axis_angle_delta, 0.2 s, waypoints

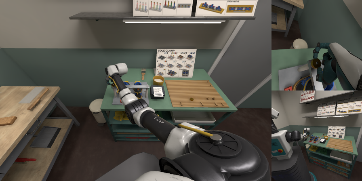R 688 -193 153, 1 -1 -100, 94 33 1, 7, tips 4 32 106, 31 62 108, 6 45 69, -10 41 61, -22 41 55. Base. Head -30 45. Camera 64 -44 710, 61 -35 -71, -50 -87 0

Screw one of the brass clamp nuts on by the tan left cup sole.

position: 0.0 0.0 0.0; gripper: 0.0; thumb: 0.7 0.5 -0.1; index: -0.5 -0.6 -0.3; middle: 0.0 0.0 0.0; ring: 0.0 0.0 0.1; little: 0.0 0.0 0.0
base: 0.0 0.0 0.0
head: 0.1 0.0
